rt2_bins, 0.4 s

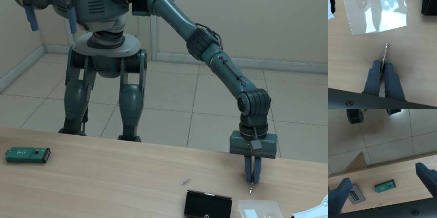R 352 15 310, 0 0 -100, 0 100 0, 110. L 562 613 17, 25 13 -96, -22 -96 -19, 9. Camera 1139 472 631, -80 -14 -58, -17 99 0

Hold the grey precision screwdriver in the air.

0 145 138 113 130 172 75 119 128 123 178 125 126 133 255
